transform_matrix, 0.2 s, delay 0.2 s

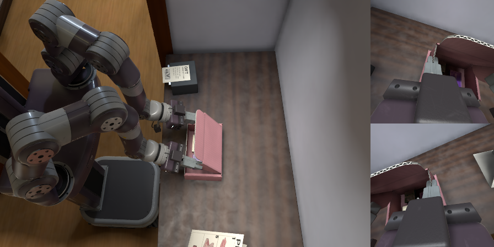R 476 -75 129, 88 -10 -47, -16 -98 -8, 2. L 475 98 127, 88 5 -48, 9 -99 7, 2. Base. Camera 507 -382 1119, -8 42 -90, 100 5 -6
right matrix: 0.456 -0.159 0.876 0.476 -0.148 -0.984 -0.102 -0.075 0.878 -0.083 -0.472 0.129; gripper: 0.002
left matrix: 0.471 0.095 0.877 0.475 0.105 -0.993 0.051 0.098 0.876 0.067 -0.478 0.127; gripper: 0.002
base: 0.000 0.000 0.000

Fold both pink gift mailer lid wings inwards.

right matrix: 0.249 -0.080 0.965 0.460 -0.067 -0.996 -0.065 -0.080 0.966 -0.049 -0.254 0.105; gripper: 0.000
left matrix: 0.253 0.005 0.967 0.460 0.044 -0.999 -0.006 0.104 0.966 0.044 -0.253 0.105; gripper: 0.000
base: 0.000 0.000 -0.001
